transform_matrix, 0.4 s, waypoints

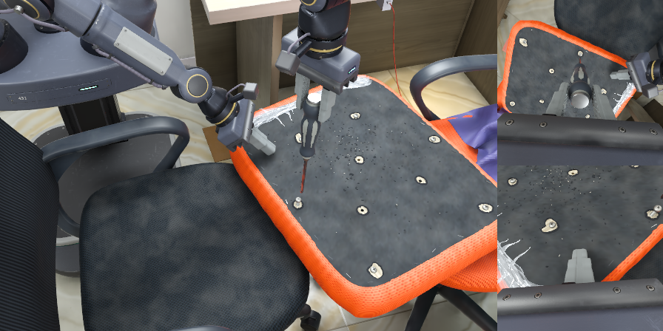R 390 411 655, 25 64 -73, 93 -36 0, 0. L 528 440 894, 0 0 -100, -83 -55 0, 35. Camera 1095 192 1470, -63 16 -76, 24 97 0
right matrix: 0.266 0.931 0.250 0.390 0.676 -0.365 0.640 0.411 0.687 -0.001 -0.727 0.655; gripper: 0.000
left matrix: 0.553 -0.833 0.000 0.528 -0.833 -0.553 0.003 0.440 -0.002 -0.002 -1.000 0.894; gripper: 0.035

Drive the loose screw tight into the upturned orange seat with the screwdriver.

right matrix: 0.268 0.931 0.250 0.390 0.679 -0.366 0.637 0.410 0.684 -0.001 -0.730 0.653
left matrix: 0.553 -0.833 0.001 0.531 -0.833 -0.553 0.003 0.437 -0.002 -0.002 -1.000 0.879; gripper: 0.026
